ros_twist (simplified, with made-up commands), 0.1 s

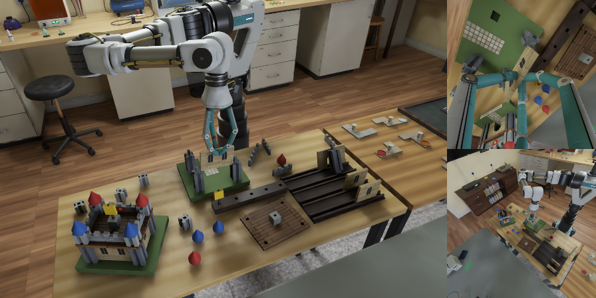R 442 -330 153, 12 -11 -99, 98 -16 14, 3, tips 0 -13 199, 4 4 199, -4 4 199. Base. Camera 1082 -665 720, -69 38 -61, 51 86 -4

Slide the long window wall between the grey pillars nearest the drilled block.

twist: {linear: {x: 0.003, y: -0.006, z: -0.011}, angular: {x: 0.00, y: 0.00, z: 0.00}}
gripper: {position: 0.000}
thumb: {thumb_x: 0.000, thumb_y: 0.000, thumb_z: 0.000}
index: {index_x: 0.000, index_y: 0.000, index_z: 0.000}
middle: {middle_x: 0.000, middle_y: 0.000, middle_z: 0.000}
cmd_vel: {linear: {x: 0.000, y: 0.000}, angular: {z: 0.00}}
